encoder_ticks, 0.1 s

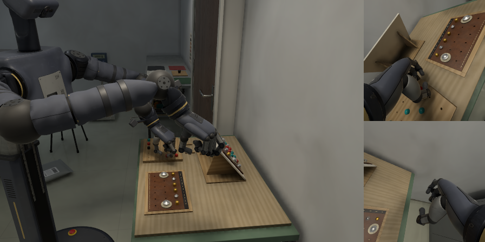R joints 92 37 -82 75 -114 70 -140, 701 -220 253, 0 0 -100, 100 0 0, 28, tips 16 17 107, 16 77 108, 6 43 74, -10 40 66, -21 39 59. L joints 62 42 -85 115 32 -69 67, 510 101 46, 0 0 -100, -97 23 -1, 10, tips 17 -30 106, 18 -65 108, 6 -44 74, -10 -40 66, -22 -40 59. Torso joints 736. Base. Camera 782 -857 625, -19 90 -39, 98 21 1
3098,2472,1110,2906,756,2847,458,28,16,17,107,16,77,108,6,43,74,-10,40,66,-21,39,59,2758,2524,1085,3352,2413,1265,2805,10,17,-30,106,18,-65,108,6,-44,74,-10,-40,66,-22,-40,59,736,0,0,2048

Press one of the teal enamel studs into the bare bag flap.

3098,2472,1110,2906,755,2847,458,28,16,17,106,16,77,108,6,43,74,-10,40,66,-21,39,58,2734,2598,1090,3424,2393,1250,2834,11,17,-29,106,18,-65,107,6,-44,75,-10,-40,65,-21,-40,59,736,0,0,2048
